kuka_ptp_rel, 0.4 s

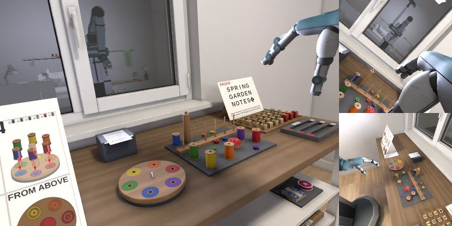R joints -2 59 146 -91 3, 448 31 276, 48 4 -88, 88 -1 48, 96, tips 15 -12 123, 21 106 124, 4 106 125. Torso joints 863. Base. Camera 194 427 323, 87 -42 -26, -45 -89 -9

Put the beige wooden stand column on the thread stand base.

PTP_REL {A1 -0.03, A2 0.13, A3 0.94, A4 -1.39, A5 0.00}
SET_base({forward 78.5, left 0.0, turn_left 0.04})
